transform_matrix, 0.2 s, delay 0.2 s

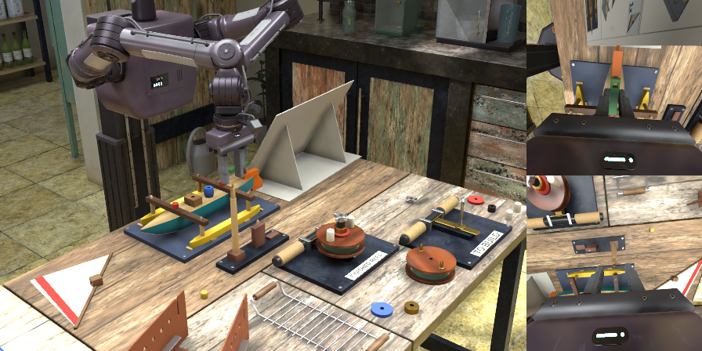R 618 -227 1045, 0 0 -100, 0 -100 0, 38. L 390 30 925, 0 0 -100, 100 1 0, 14. Base. Camera 1602 -1200 1677, -61 67 -42, 75 66 -3
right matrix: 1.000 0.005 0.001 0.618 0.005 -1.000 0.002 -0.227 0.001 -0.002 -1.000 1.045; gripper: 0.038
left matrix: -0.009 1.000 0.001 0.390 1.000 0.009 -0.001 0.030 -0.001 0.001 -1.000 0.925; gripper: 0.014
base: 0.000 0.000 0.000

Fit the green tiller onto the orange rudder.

left matrix: 0.000 1.000 0.007 0.391 1.000 0.000 -0.005 0.030 -0.005 0.007 -1.000 0.914; gripper: 0.000
